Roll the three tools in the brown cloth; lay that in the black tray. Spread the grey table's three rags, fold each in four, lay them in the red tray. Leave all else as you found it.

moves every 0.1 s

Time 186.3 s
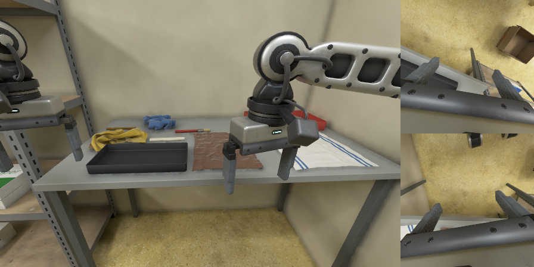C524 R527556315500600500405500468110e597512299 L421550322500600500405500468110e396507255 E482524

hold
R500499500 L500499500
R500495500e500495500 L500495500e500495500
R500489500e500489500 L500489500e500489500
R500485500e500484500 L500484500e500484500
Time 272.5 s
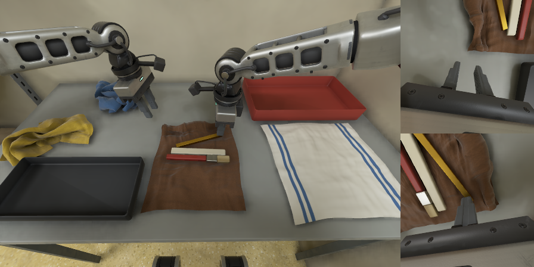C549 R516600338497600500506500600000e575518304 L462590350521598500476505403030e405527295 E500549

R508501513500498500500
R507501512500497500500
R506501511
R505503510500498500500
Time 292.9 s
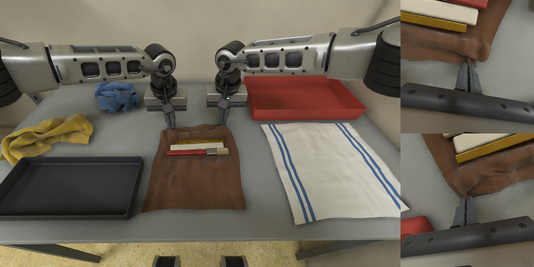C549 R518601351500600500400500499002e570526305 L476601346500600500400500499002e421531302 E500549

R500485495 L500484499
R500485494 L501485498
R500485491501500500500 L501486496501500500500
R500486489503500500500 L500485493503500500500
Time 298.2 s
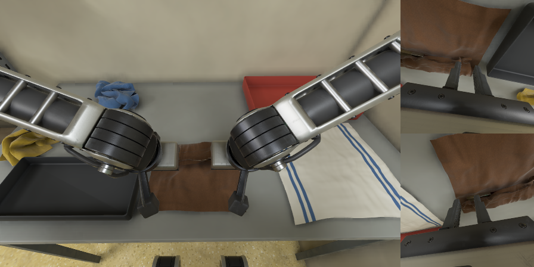C549 R519592303499593536400500499028e583510299 L476592302500593536400500499026e407523296 E500549

R502498482489500500500 L496498482489500500500
R501498482489500500500 L496498482489500500500
R502499483490500499500 L496498482490500500500
R502499484491500499500 L497499483491500500500
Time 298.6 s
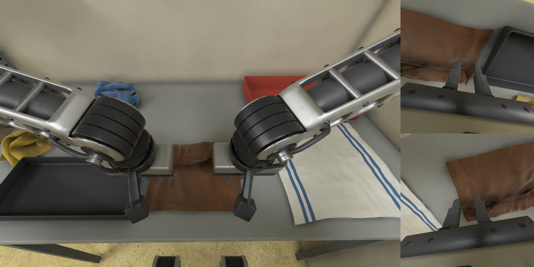C549 R520591296500598522400500499028e585510298 L474591295500598521400500499026e404522294 E500549

R501500484492500500500 L498500484492500500500
R501501485492500500500 L498501485493500500500
R501503485493500500500 L498503486493500500500e500499499
R501505486494500500500 L499505486494500500500
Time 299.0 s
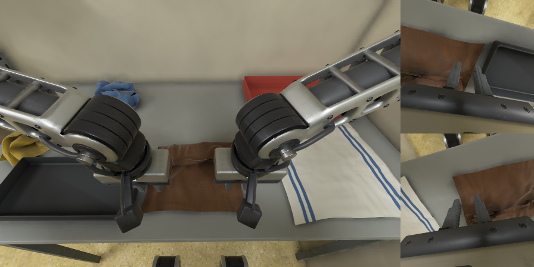C549 R520591289500599510400500499028e586511298 L473591288500599510400500499026e403523293 E500549

R501507486495500500500 L499507486494500500500
R501508486495500500500 L499508486495500500500
R501507487495500500500 L499508488496500500500
R501506490496500500500 L500507490496500500500
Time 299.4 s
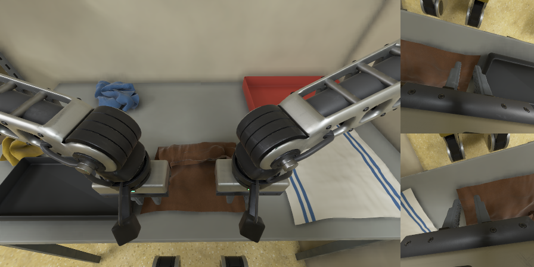C549 R521594284500600503400500499028e586514299 L473594283500600503400500499026e403525293 E500549

R501505493497500500500 L500505492497500500500
R501504496 L500503496498500500500
hold
R500500500 L499500500
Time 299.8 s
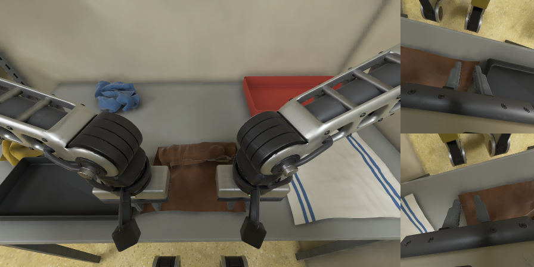C549 R521596282500600500400500499028e586515299 L473596280500600500400500499026e403526294 E500549

hold
R500500500 L500500500
R500503500 L500504500
R499507499 L500508500
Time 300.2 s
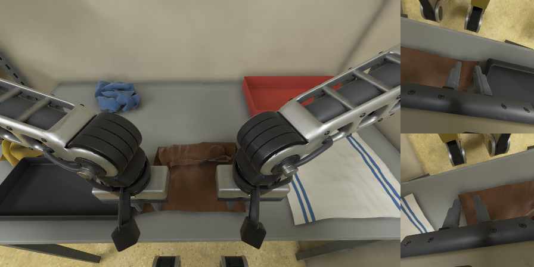C549 R521596282500600500400500499028e586516299 L473596280500600500400500499026e403527293 E500549

R499511499e496504503 L499510500
R499512499e495505503 L499512501
R499513499e495507503 L498513501
R499512499 L498513500
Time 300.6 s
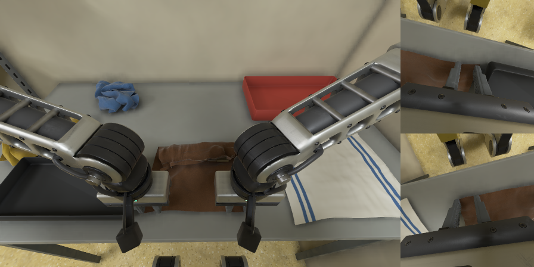C549 R520601281500600500400500499028e584518301 L472601281500600500400500499026e403530293 E500549

R499511499 L499510500
R499509499 L499508500
L499505500
hold
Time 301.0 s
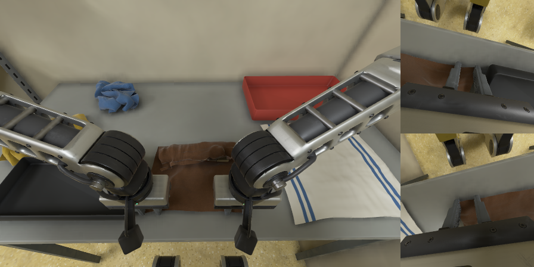C549 R520604281500600501400500499028e583520301 L472604281500600500400500499026e403532293 E500549

L500503500500500500503
L500503500500500500503
hold
L499503500500500500497
